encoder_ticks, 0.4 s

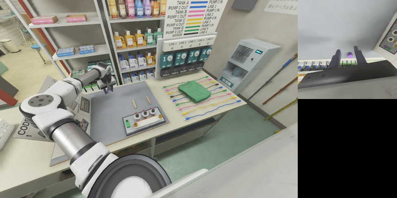R joints -40 100 103 77 91 74 124, 894 59 103, 22 13 -97, -31 95 6, 41. Torso joints 638. Base. Camera 244 -29 629, 64 -24 -73, -36 -93 0
1589,3191,3221,2929,3082,2890,3462,41,638,0,0,2048

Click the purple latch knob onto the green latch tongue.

1720,3130,3235,2621,3104,2847,3496,41,638,0,0,2048
